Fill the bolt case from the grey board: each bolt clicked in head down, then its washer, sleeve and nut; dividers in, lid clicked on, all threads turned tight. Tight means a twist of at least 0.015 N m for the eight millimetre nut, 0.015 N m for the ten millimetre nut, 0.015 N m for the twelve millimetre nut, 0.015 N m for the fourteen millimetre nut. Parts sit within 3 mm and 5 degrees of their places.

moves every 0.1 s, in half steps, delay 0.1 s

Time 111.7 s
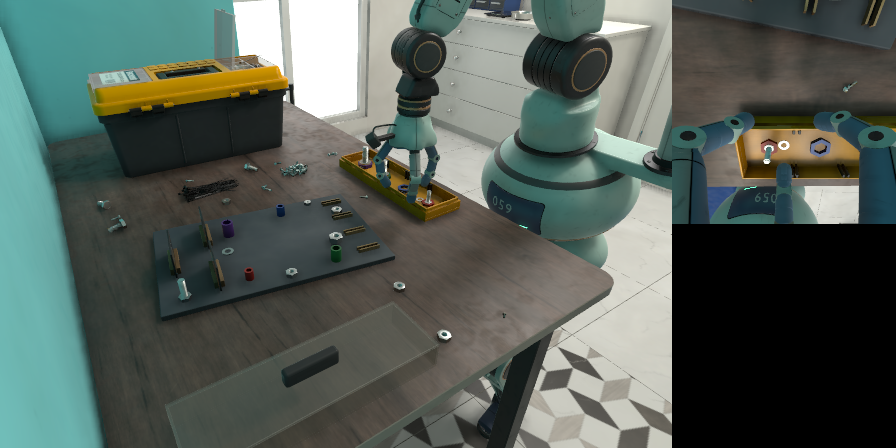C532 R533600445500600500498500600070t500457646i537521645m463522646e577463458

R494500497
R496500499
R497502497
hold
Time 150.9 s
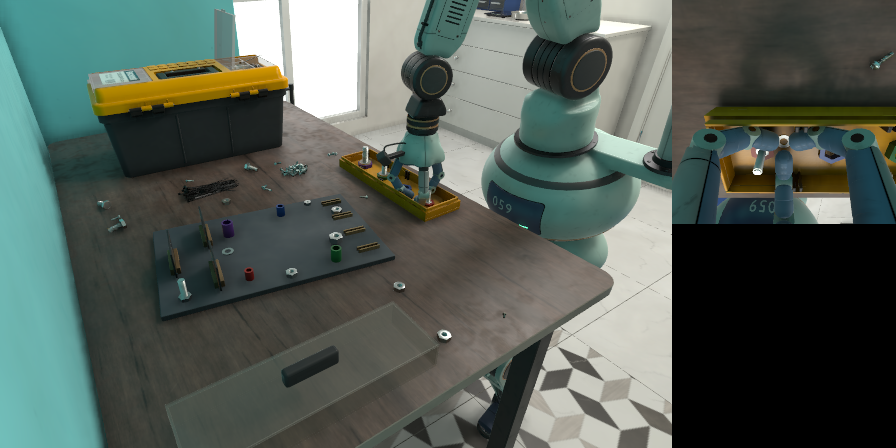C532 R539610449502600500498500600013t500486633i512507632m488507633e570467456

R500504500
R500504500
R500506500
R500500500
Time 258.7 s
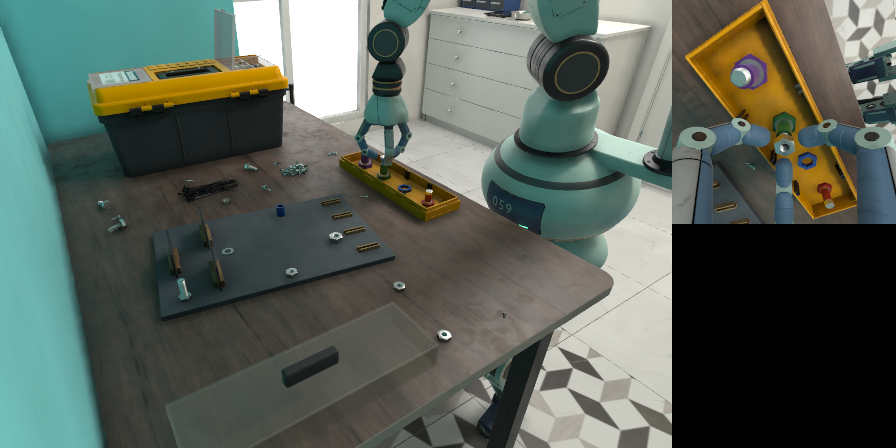C532 R525600477501600500589499455032t500476633i520512632m479512632e571465467

R500500500500504500500
R500500500500506500500t500504500i496497500m504498500
R500500500500512500500t500503500i496498500m504497500
R500500500500548500500t500503500i496498500m504497500
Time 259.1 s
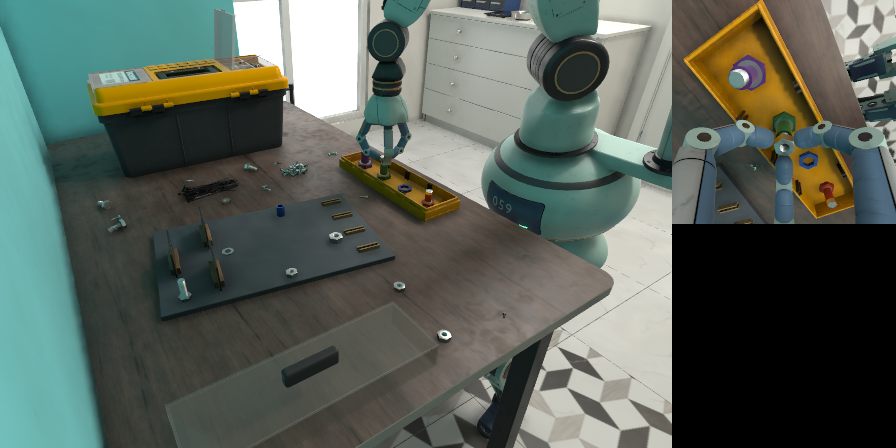C532 R525600477501600500587499451023t500480633i517509632m483510632e571465467

R500500500500588500500t500504500i496498500m504497500
R500500500501606499500t500504500i501500500m504498500
R500500500501610499500t500504500i501501500m501500500
R500502500501610499500t500500499i497498498m502499498
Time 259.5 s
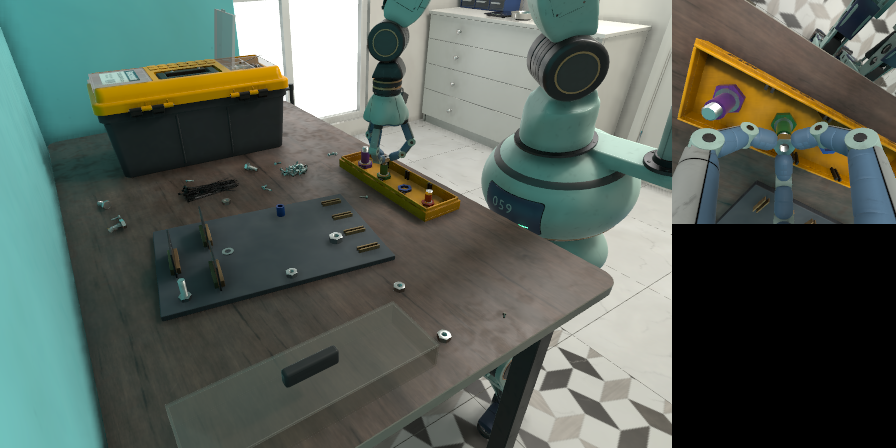C532 R525600477501600499531499405017t500484633i516509633m486508633e571465467

R500502500501610499500t500502497i493497496m505497496
R501500499503610500500t500504496i491495495m507495495
R500500500503612500500
R500500500500610500500
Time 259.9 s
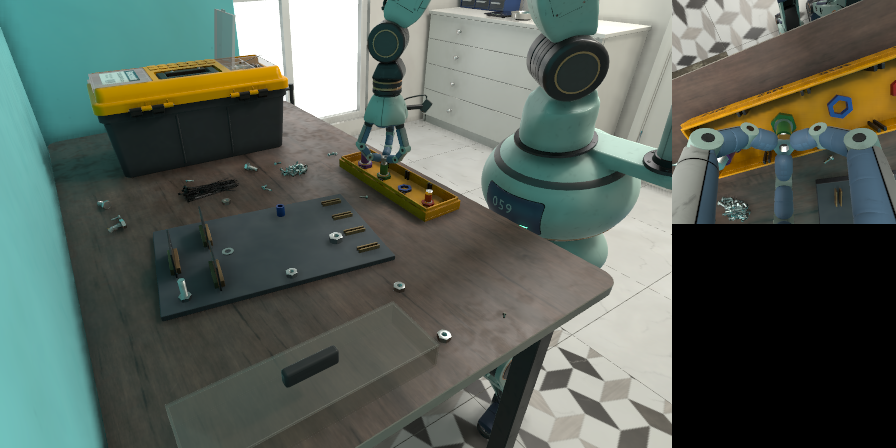C532 R525600477501600500460500408015t500484632i513507632m487507632e571465467

R500500500500612500500i494497496
R500500500501610499500
R500500500501610499500
R500500500501610499500
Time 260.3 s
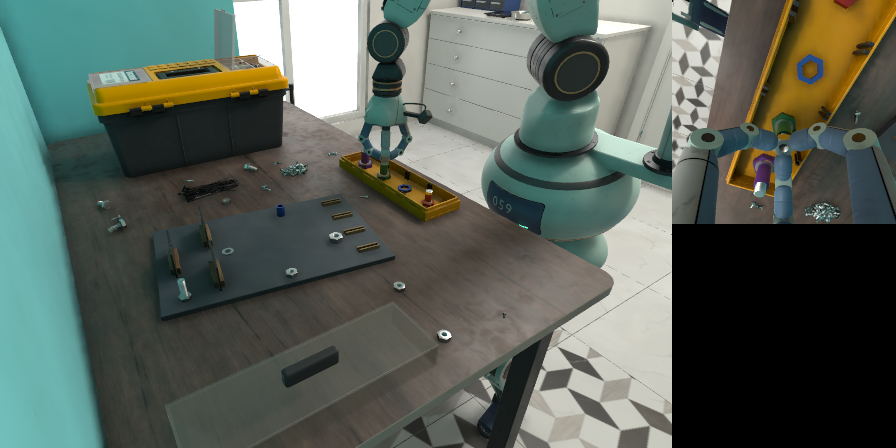C532 R525600477501600499405501468014t500484632i513507632m487507632e571465467

R500500500501612501500
R500500500501610501500
R500498500501610499500
R500500500501610499500
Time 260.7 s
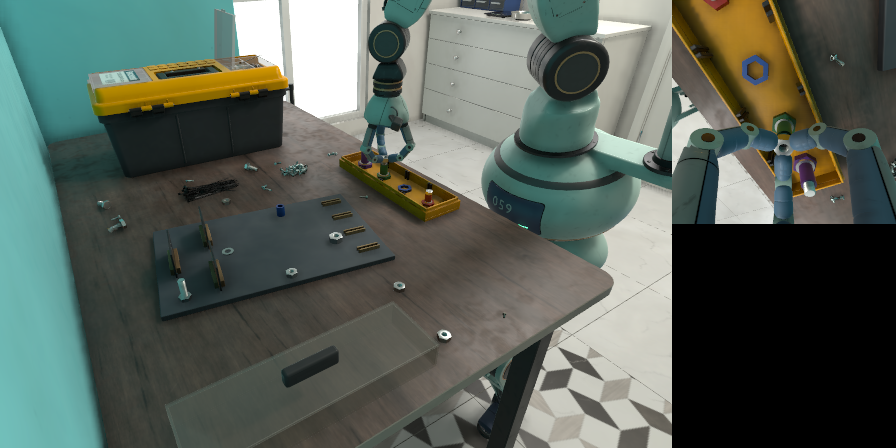C532 R525600477500600499413501549014t500484632i513507632m487507632e571465467

R500500500500610500500
R500500500500610500500
R500500500501610499500
R499500499503610500500
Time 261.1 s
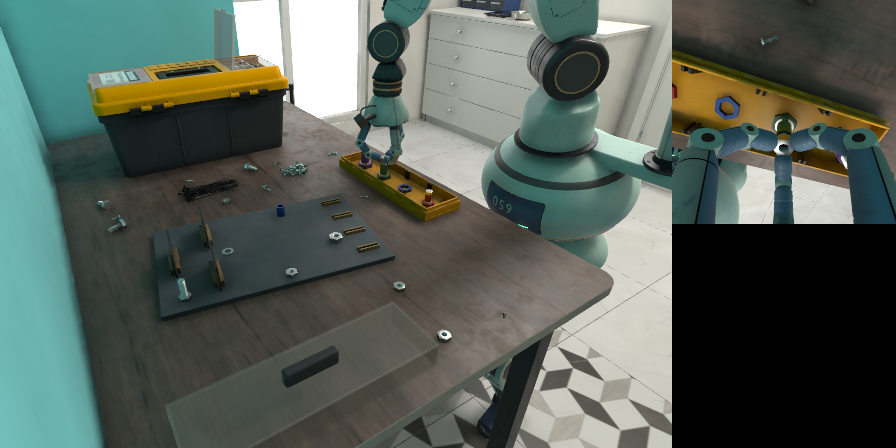C532 R525600477501600499487501599014t500484632i513507632m487507632e571465467

R499500499503610500500
R500498500501610499500
R500500500500610500500
R499500499501610501500
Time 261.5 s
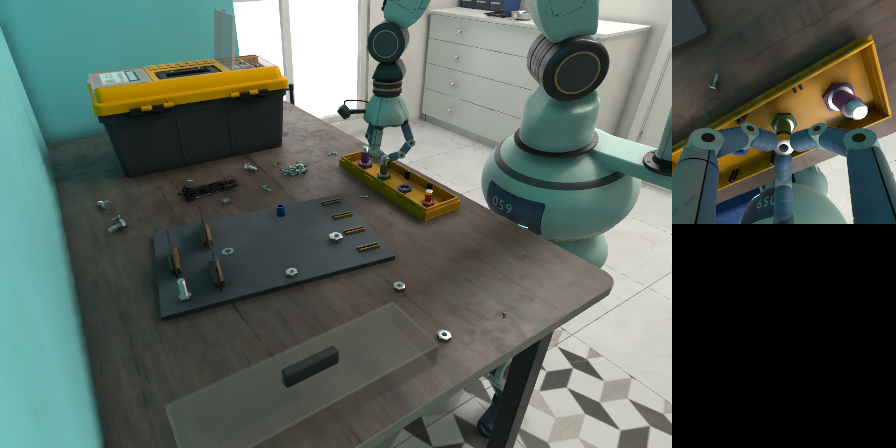C532 R525600477501600499565500576014t500485632i513508632m487507632e571465467

R499498499503610500500
R500500500501612499500
R500500500501604499500
R500500500500564500500
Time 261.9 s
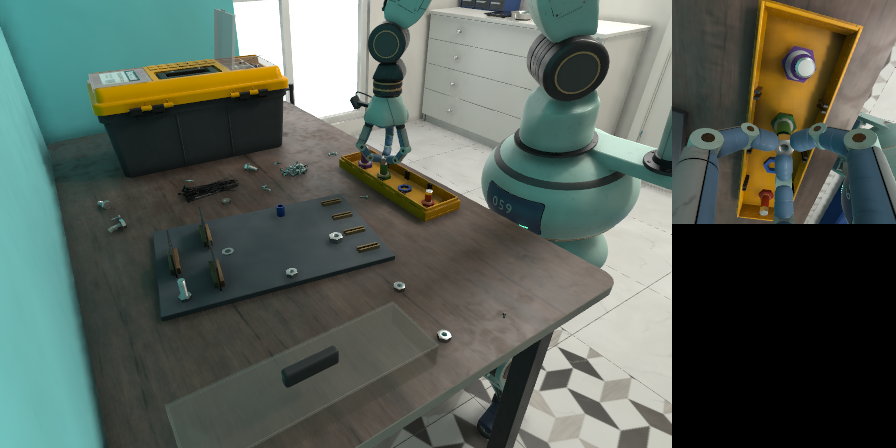C532 R525600477501600499599499514014t500485632i513508632m487507632e571465467

R500500500500522500500i494496497m506495496
hold
hold
R499500499500498500500t500503498i496497497m505497496
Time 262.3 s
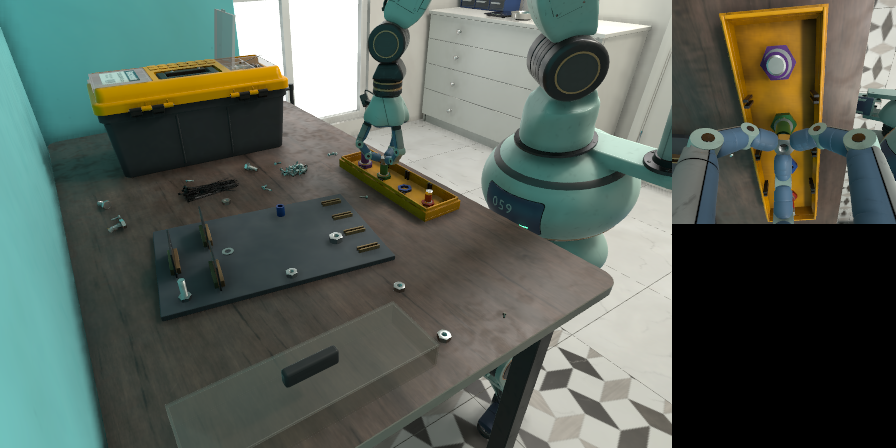C532 R525600477501600499600499495014t500484632i513507632m487507632e571465467

R499500499500496500500t500501499i498499499m502499499
R500500500500494500500t500499500i501501500m499501500
R499500501500488500500t500497500i502502500m497501500
R500500500500452500500t500496500i503502500m496502500
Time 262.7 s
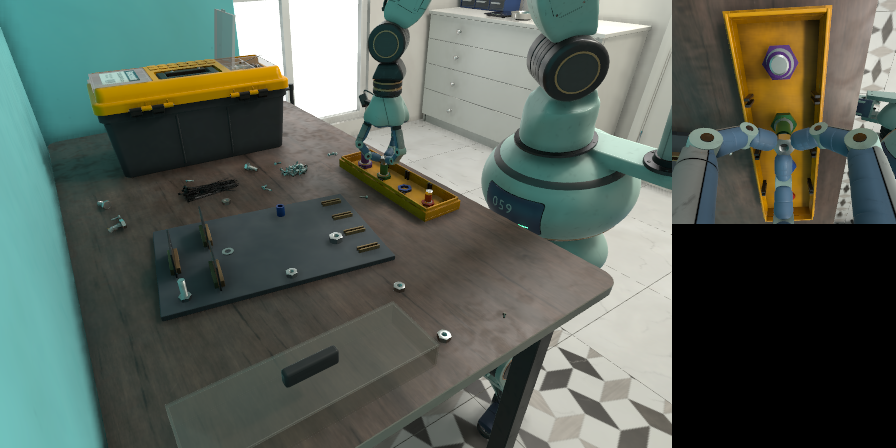C532 R525600477501600500600499501018t500483632i515509633m485508632e571465467

R500500500500412500500
R500500500499392501500i502501500
R500500500497390500500i502501500m499501500
R500500500497390500500m499501500
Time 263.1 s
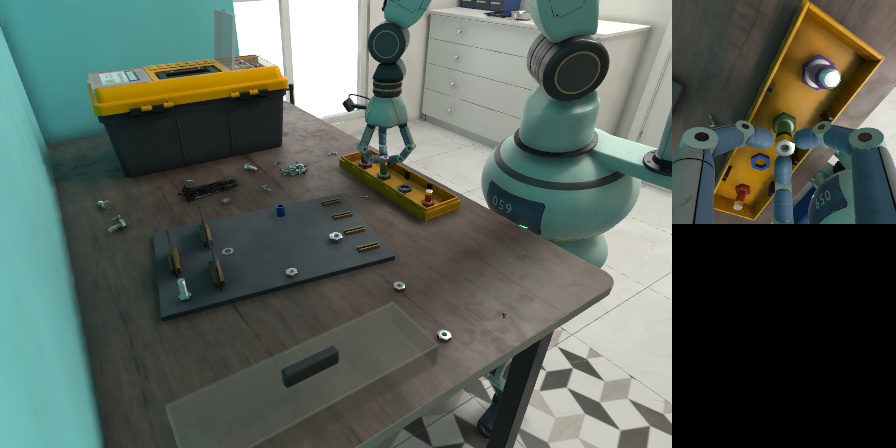C532 R525600477500600500580500559024t500480632i517510633m482509632e571465467

R500500500499390501500
R500500500499388501500
R500500500500390500500t500499501
R500500500500390500500
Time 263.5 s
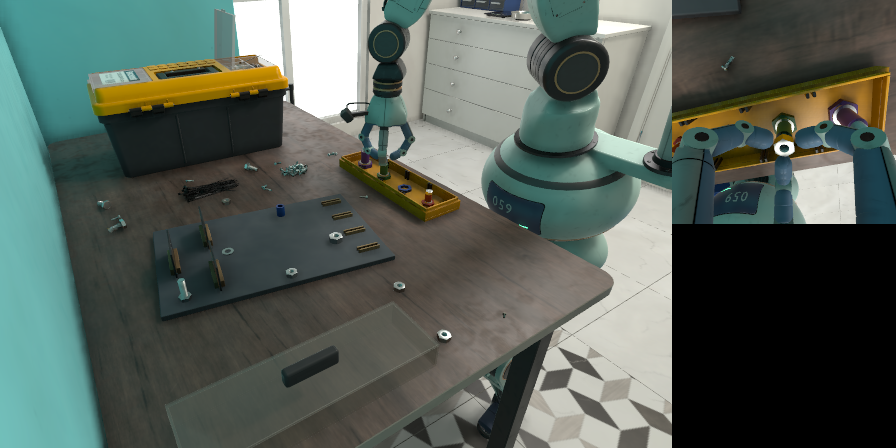C532 R525600477500600499510501599025t500480632i518511633m482510632e571465467

R500500500499390501500
R500500500497390500500
R500500500499390499500m500501500
R500500500500390500500
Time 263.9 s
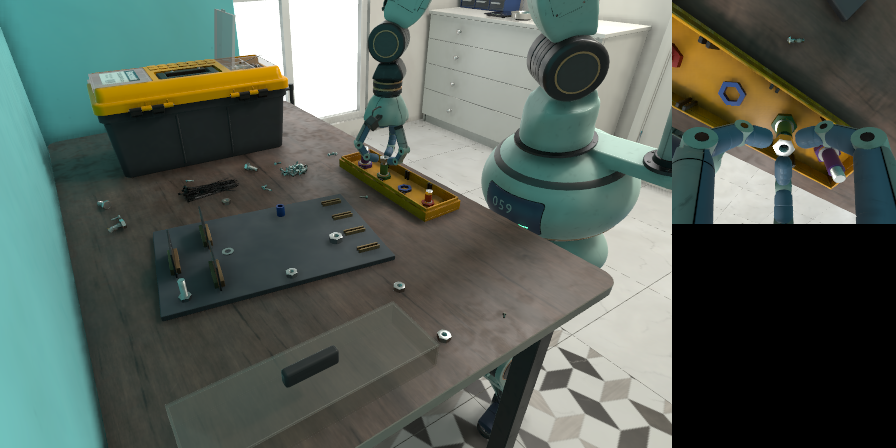C532 R525600477501600499427501568026t500479633i518511633m482510632e571465467

R500500500499388501500
R500500500499388501500
R500500500500390500500
R500500500499390499500
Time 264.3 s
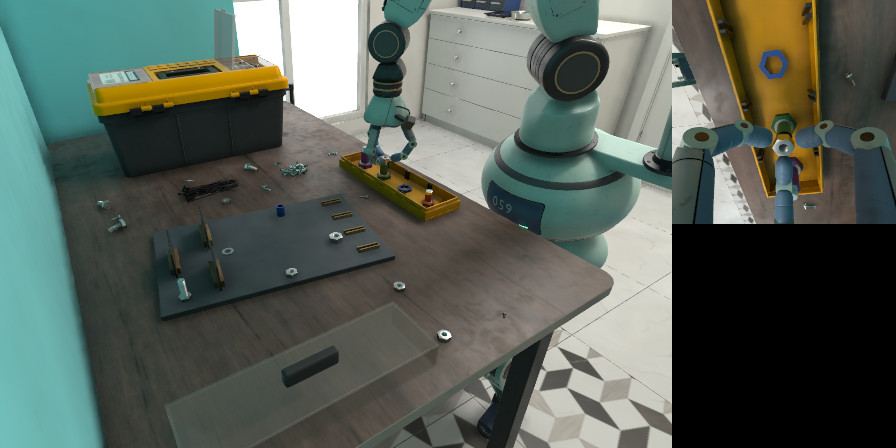C532 R525600477500600499400500502026t500479633i518511633m482511632e571465467

R500500500497390500500
R500500500499390501500
R500500500500388500500
R500500500500390500500
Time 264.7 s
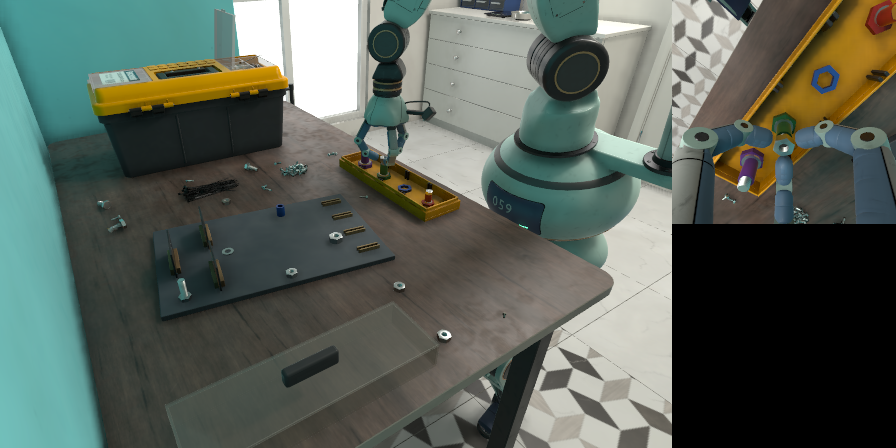C532 R525600477501600499431500427026t500479633i518511633m482511632e571465467

R500500500499390501500
R500500500499390501500
R500500500500388500500
R500500500500390500500
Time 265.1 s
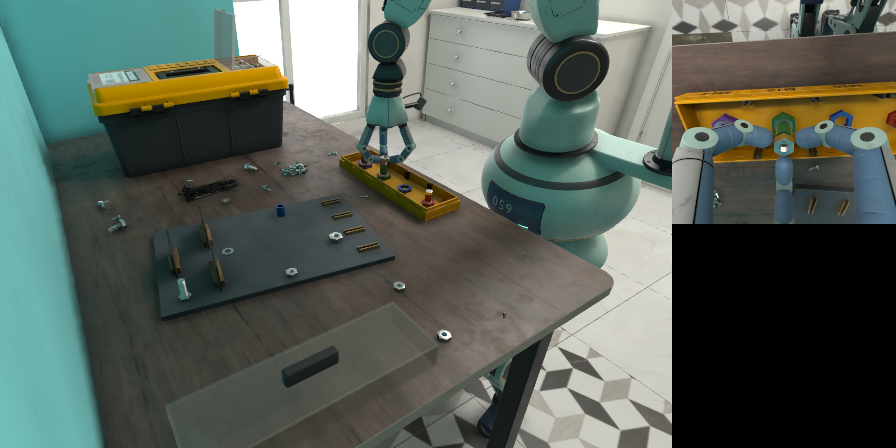C532 R525600477501600500508499400026t500479633i518511633m482511632e571465467

R500500500497392500500
R500500500497392500500
R500500500500396500500
R500500500500434500500
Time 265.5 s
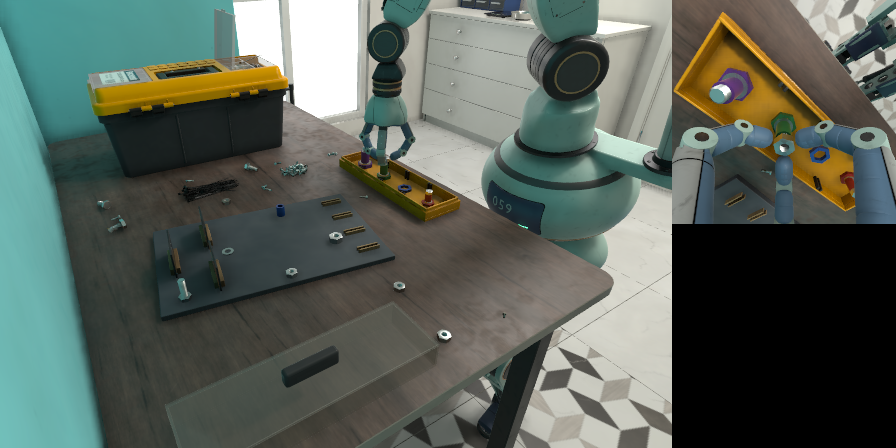C532 R525600477501600500583499445026t500479633i518511633m482511632e571465467

hold
hold
hold
R500500500500502500500t500505500i496497500m504498500
R500500500500504500500
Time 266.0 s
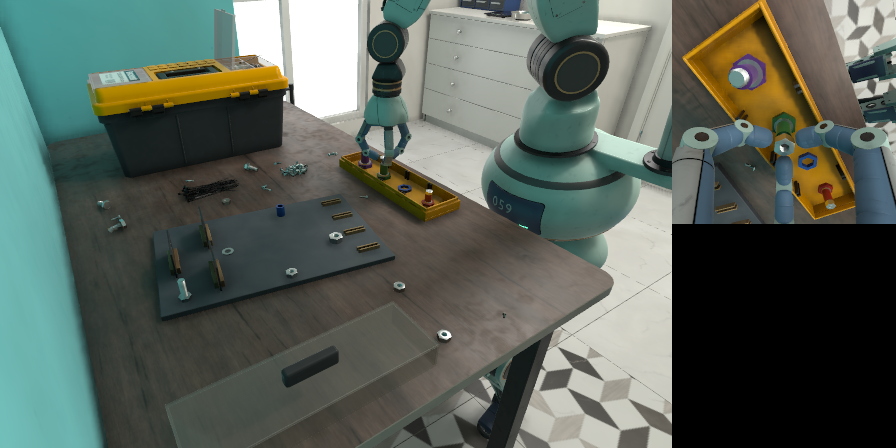C532 R525600477501600499589499453026t500479633i518511633m482511632e571465467

R500500500500504500500t500505500i496497500m504498500
R500500500500512500500t500502500i499500500m504497500
R500500500501550501500t500500499i498499499m501499499
R500500500503588500500t500502498i495497497m503498498
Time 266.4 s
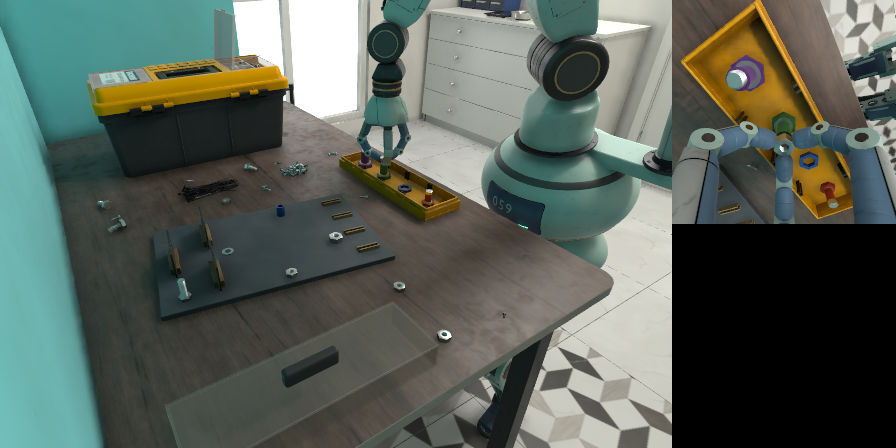C532 R525600477501600499583499445019t500483633i516509633m485509633e571465467

R500500500501606499500t500504496i493495495m506497495
R500500500500610500500t500505497i493495495
R500500500500610500500i494496496
R500500500501610499500
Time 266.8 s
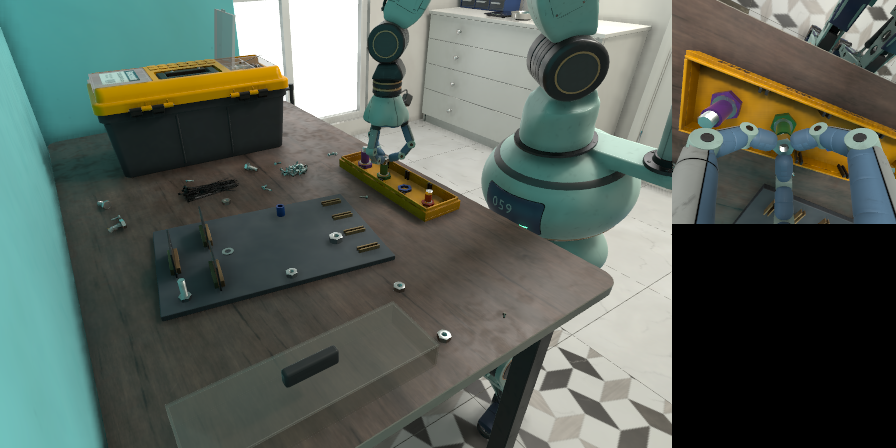C532 R525600477501600499530499405016t500484632i514508632m486508631e571465467

R500500500501610499500
R500500500503610500500
R500500500503610500500
R500500500501612499500
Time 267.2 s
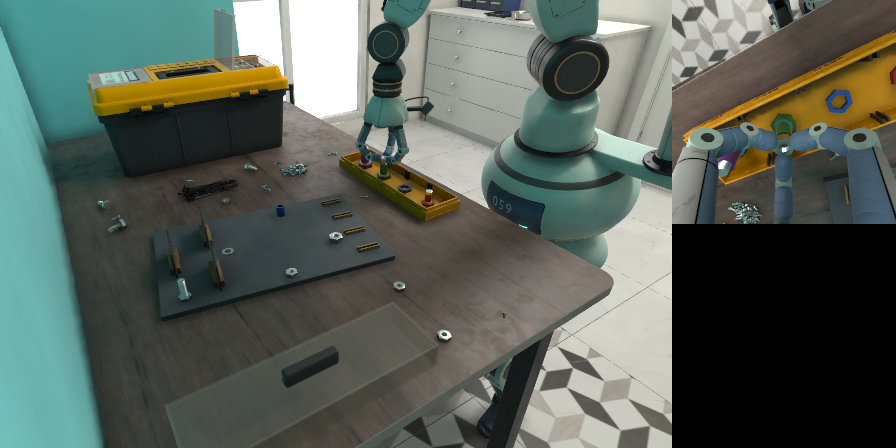C532 R525600477501600500450500413015t500484632i513508632m486508631e571465467

R500500500500610500500
R500500500500610500500
R500500500501610499500
R500500500501612499500
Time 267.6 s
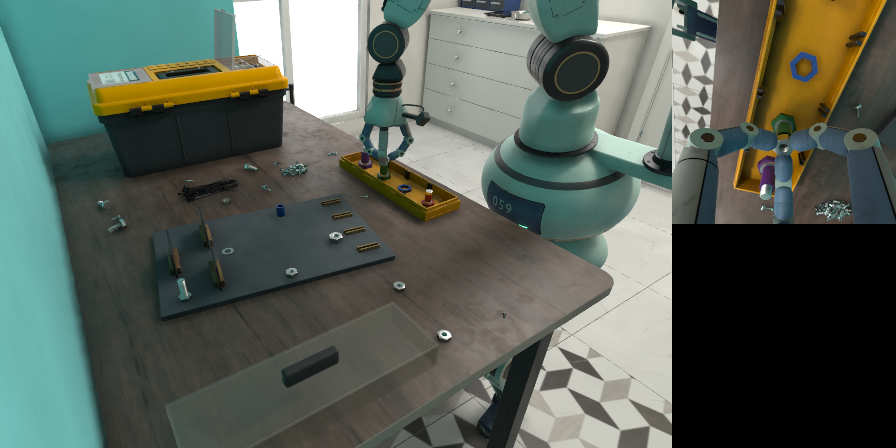C532 R525600477501600499402501478015t500484632i513508632m486508631e571465467

R500500500503610500500
R500500500503610500500
R500500500500610500500
R500500500500610500500
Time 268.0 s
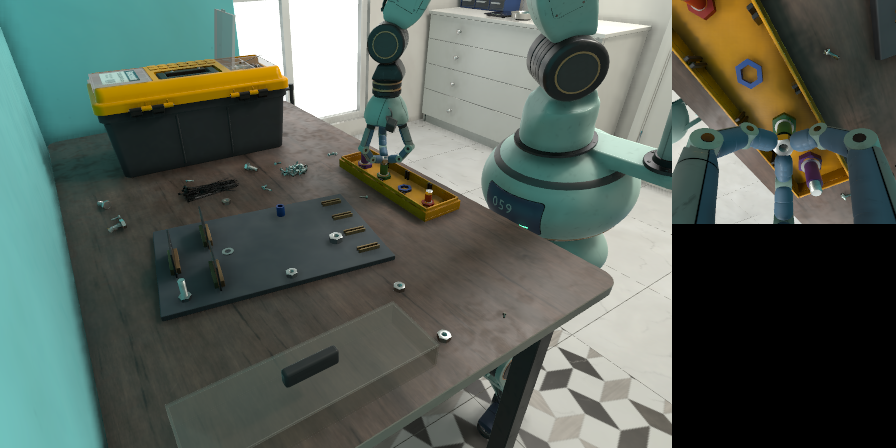C532 R525600477501600500425501566015t500484632i513508632m486508631e570465467

R500500500503612500500
R500500500503610500500
R500500500500610500500i496495496
R500500500500610500500
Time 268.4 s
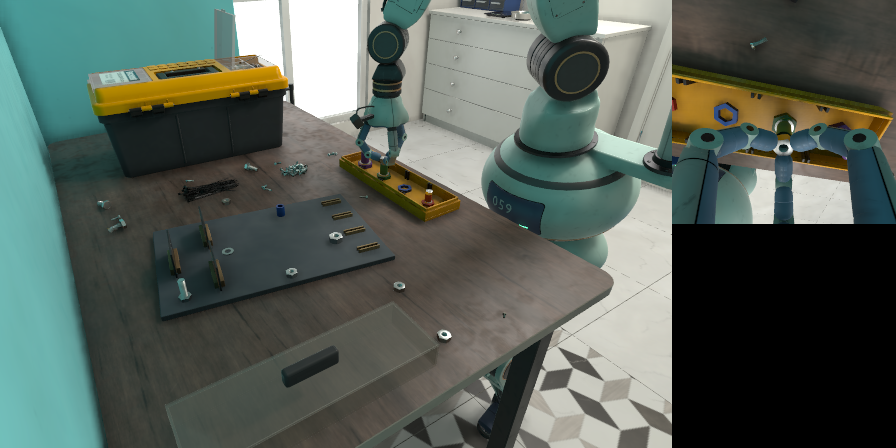C532 R525600477501600500488500599015t500484632i513508632m486508631e570465467

R500500500501610499500
R499500499503610500500
R499500499503610500500
R500500500501610499500
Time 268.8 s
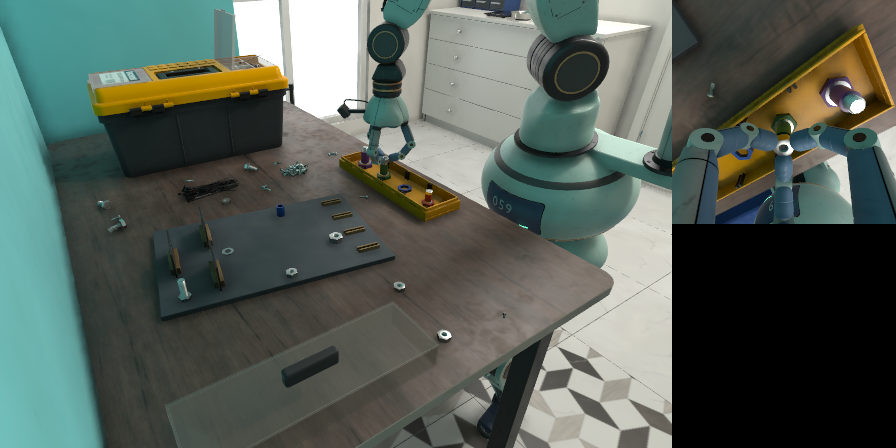C532 R525601477501600499565500576015t500484632i514507631m486508631e570465467

R500500500501612499500
R500500500503604500500
R500500500501564501500
R499500499500522500500
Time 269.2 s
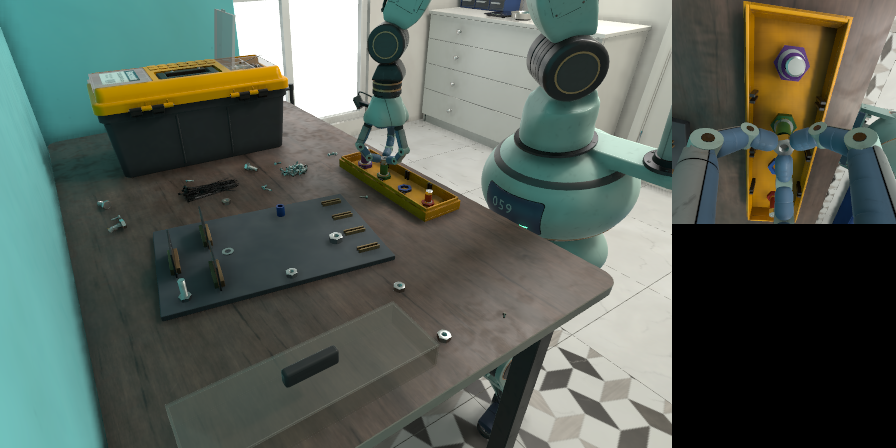C532 R525601477501600500600499505015t500484632i514507631m486508631e570465467

Rt500502499i496497498m504498498
R500500500500500500500t500501499i497498498
Rm503499499
R500500500500498500500t500501500i499499500m501500500
R499500499500496500500t500499500i501501500m499501500
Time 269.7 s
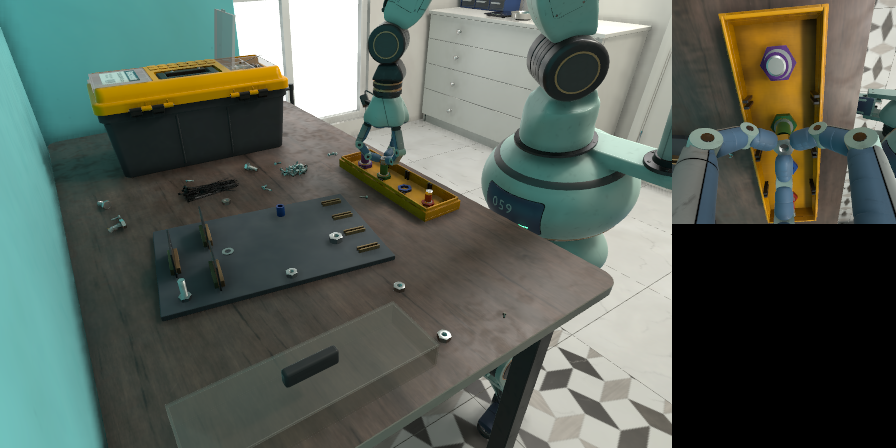C532 R525601477501600500600499495016t500484632i514507632m486508631e571465467

R499500499500494500500t500497500i503502500m497502500
R500500500500488500500t500497500
R500500500500452500500
R500500500499412499500t500498500i501501500
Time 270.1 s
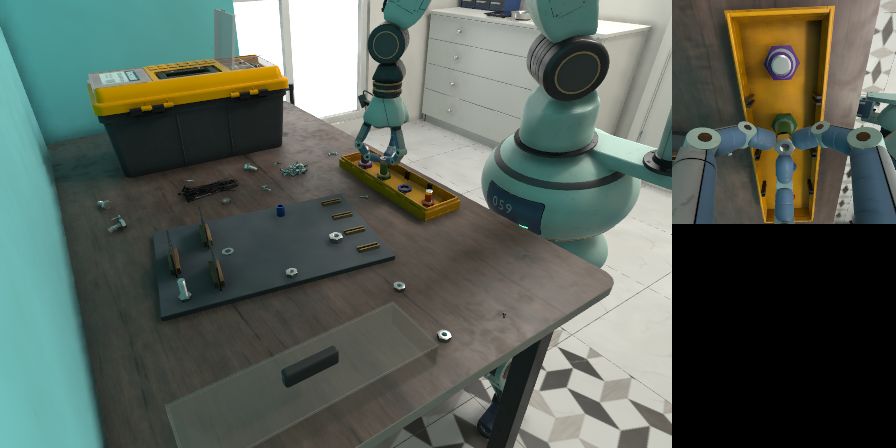C532 R525600477501600500600499505022t500481632i517509632m484510632e571465467

R500500500497394500500m499500500
R500500500497390500500i501501501m499500501
R500500500499388501500i501501501
R500500500499388501500t500499501
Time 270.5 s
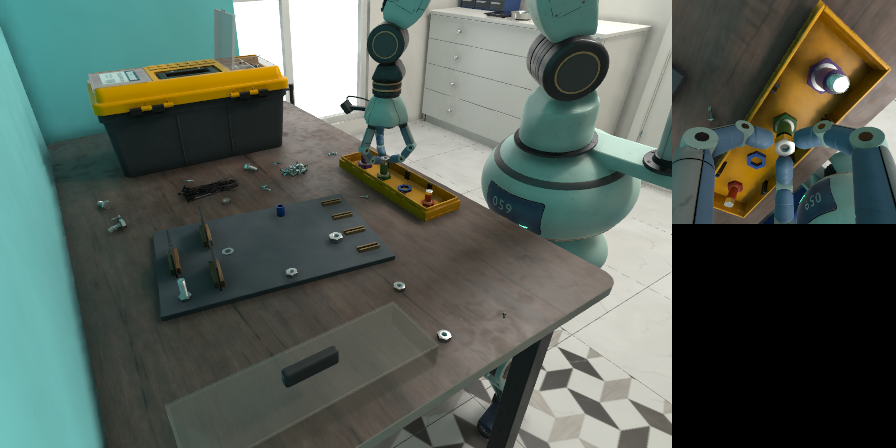C532 R525600477501600499574500567024t500480632i517509632m483510632e570465467

R500500500499390501500m499500500
R500500500500390500500
R500500500499390499500
R500500500497390500500
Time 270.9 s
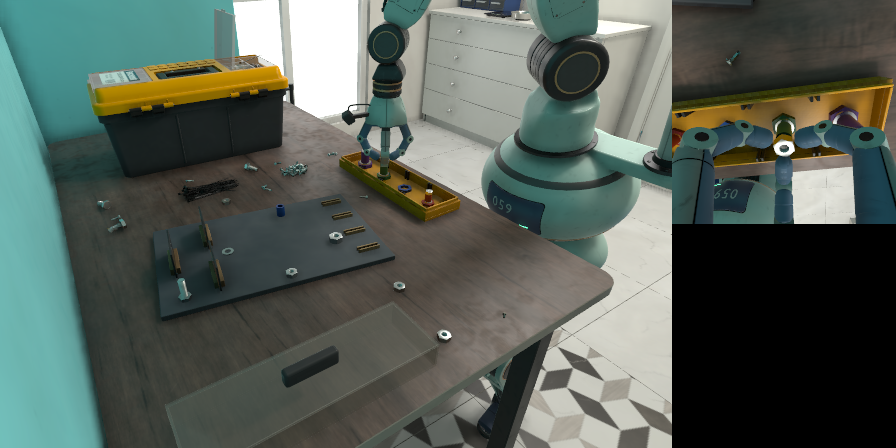C532 R525600477501600500500500600025t500479633i518510633m482510632e571465467

R500500500497390500500
R501500501499388501500
R500500500499388501500
R500500500500390500500
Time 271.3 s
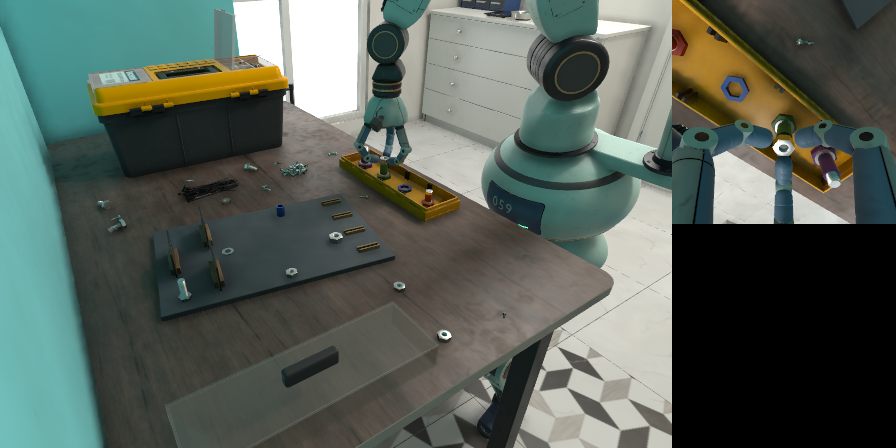C532 R525600477501600499426501567026t500479633i518510633m482510632e571465467

R500500500500390500500
R500500500497390500500
R500500500497392500500
R500500500500390500500
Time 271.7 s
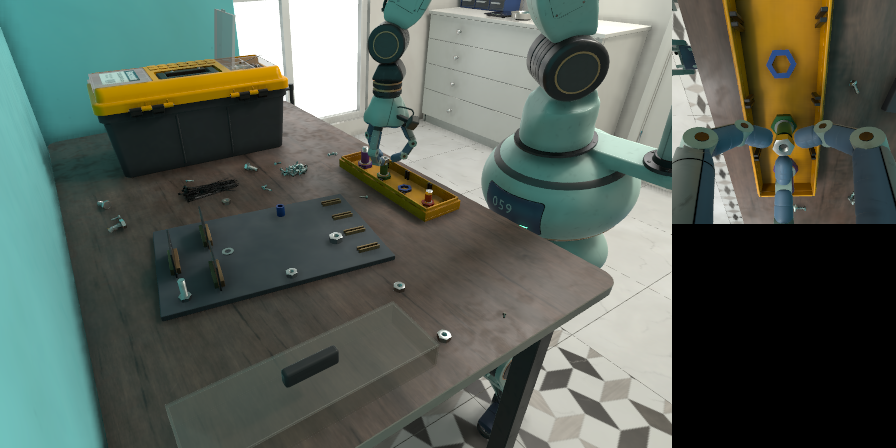C532 R525600477501600499400501491026t500479633i518510633m482510632e571465467

R500500500500390500500
R500500500499390501500
R500500500497390500500
R500500500500388500500
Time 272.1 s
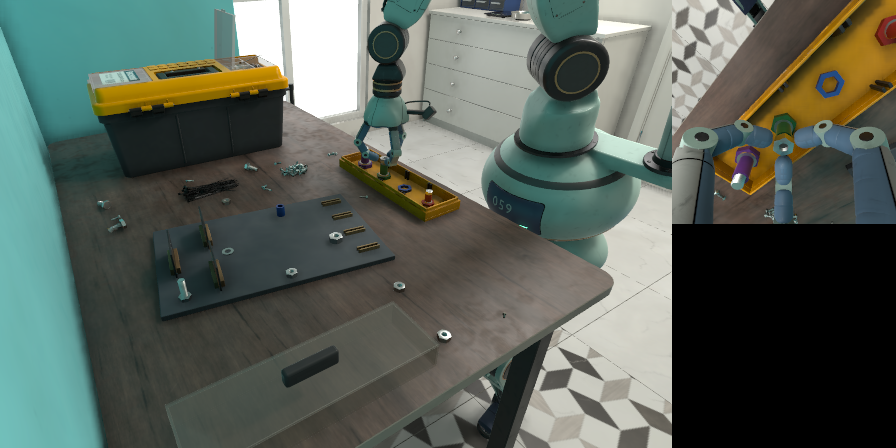C532 R525600477501600500439500421026t500479633i518510633m482510632e571465467

R500500500500390500500
R500500500499390501500
R500500500497388500500
R500500500500390500500
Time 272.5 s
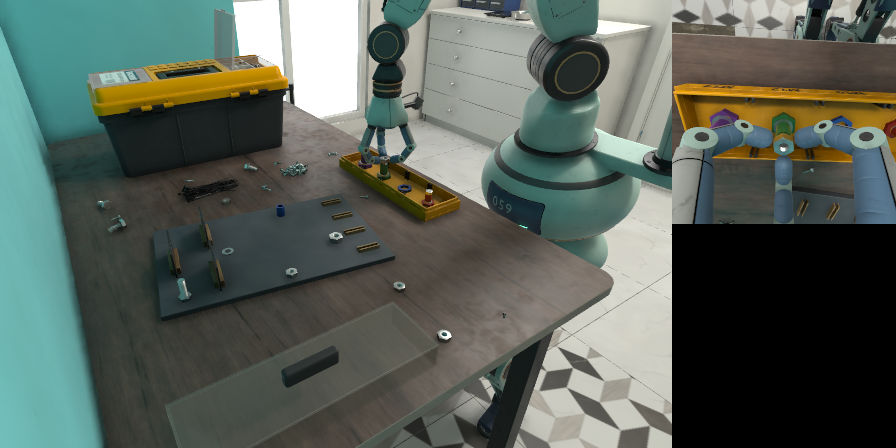C532 R525600477501600499528499404026t500479633i518510633m482510632e571465467

R500500500500390500500
R500500500499398501500
R500500500499436501500
R500500500500478500500
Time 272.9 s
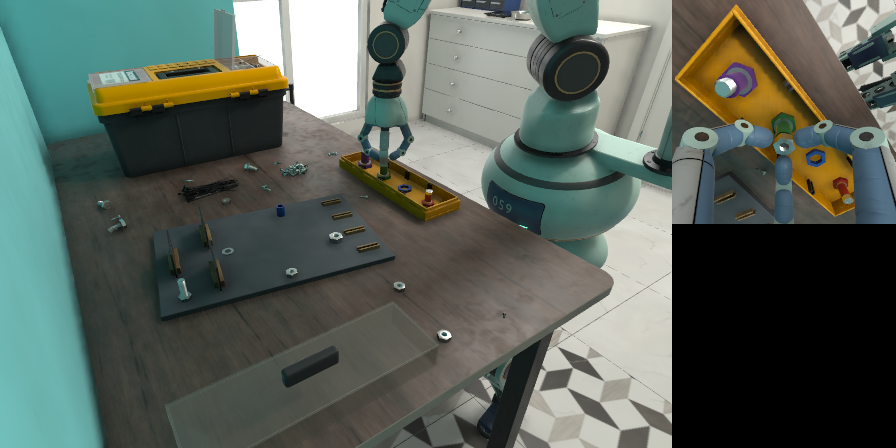C532 R525600477500600500587499450026t500479633i518510633m482510632e571465467

hold
R500500500500500500500
hold
hold
R500500500500502500500t500505500i496498500m504498500
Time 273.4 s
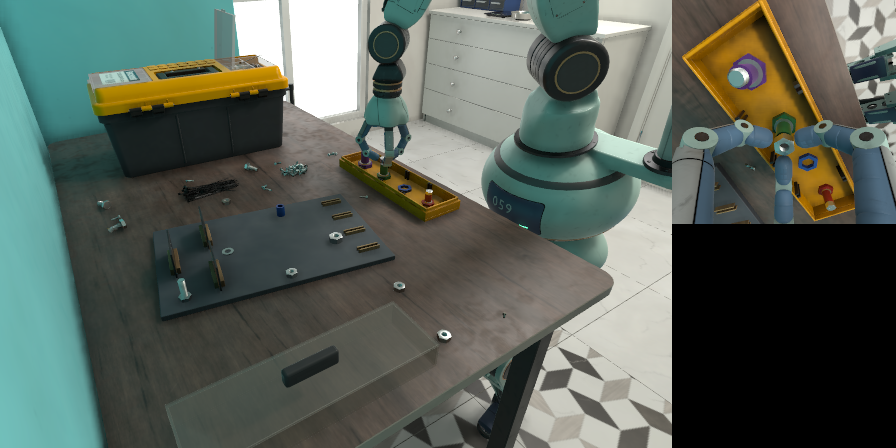C532 R525600477501600500589499454026t500479633i518510633m482510632e571465467

R500500500500504500500
R500500500500504500500t500505500i495498500m504498500
R500500500500512500500t500499500i499500500m504498500
R500500500500550500500t500500499i498499499m501499499
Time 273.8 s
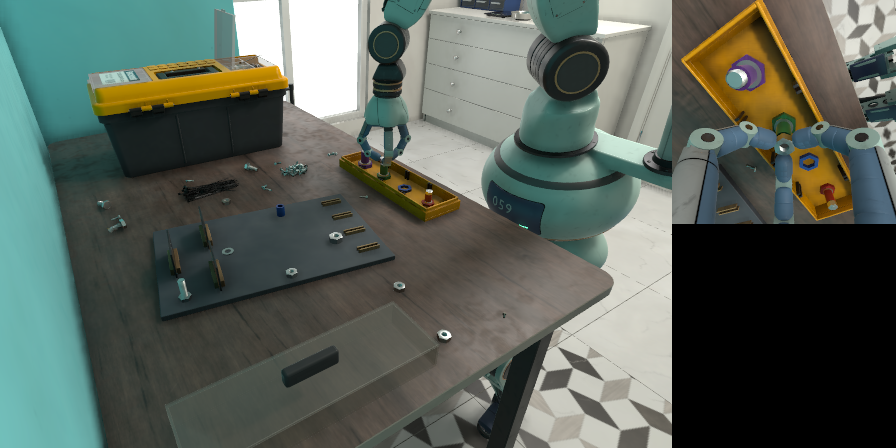C532 R525600477500600500586499449019t500483633i515509633m485508633e571465467

R500500500500588500500t500503497i495497496m504498497
R500500500501606499500t500505497i493496495m506497496
R500500500501610499500t500505497i493496495m506497496
R500500500501612499500t500504498
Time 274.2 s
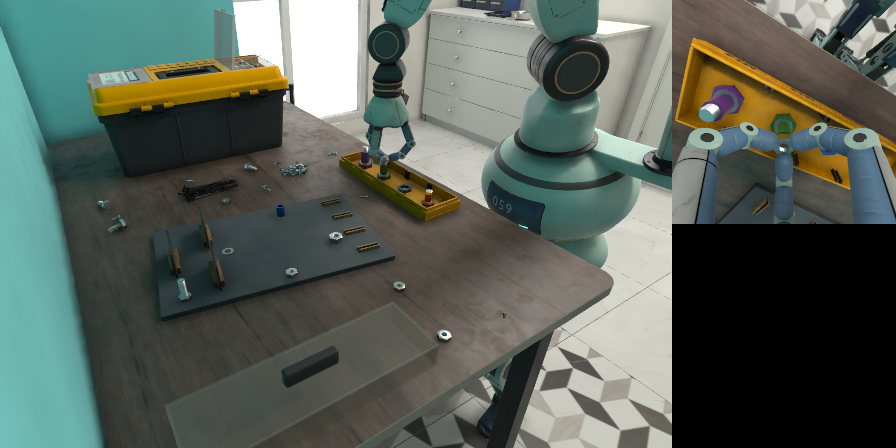C532 R525600477501600500540499408015t500484632i513508632m487508632e571465467

R500500500500610500500
R500500500501610501500i495497497
R500500500503610500500
R500500500501610499500
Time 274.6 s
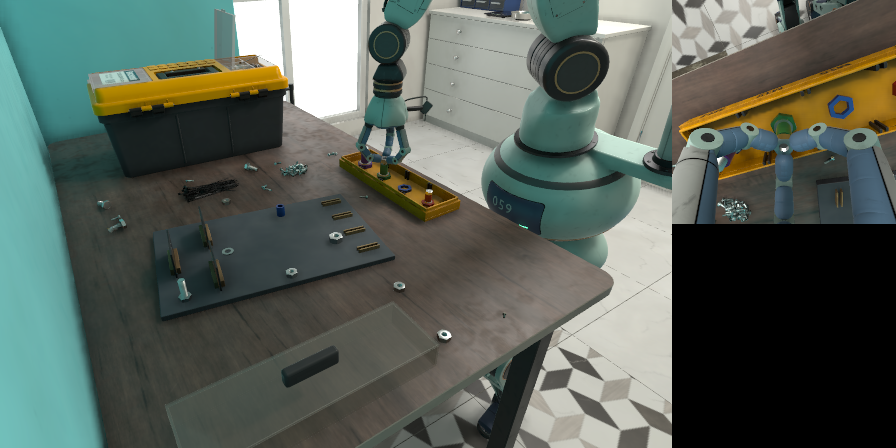C532 R525600477500600500459500409014t500484632i513507631m487508631e571465467

R500500500500610500500
R500500500500610500500
R500500500500612500500
R500500500501610499500
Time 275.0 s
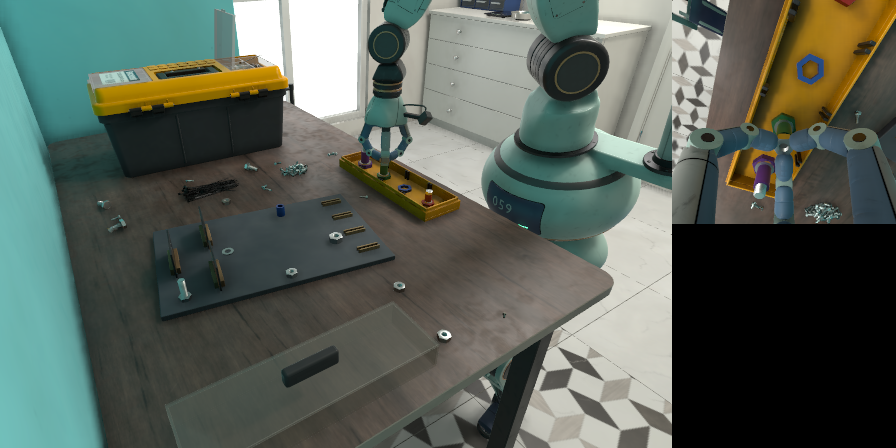C532 R525601477500600499405500469014t500484632i513507631m487508631e571465467

R500500500501610499500
R500500500501610499500
R500500500501610501500
R500500500501610501500
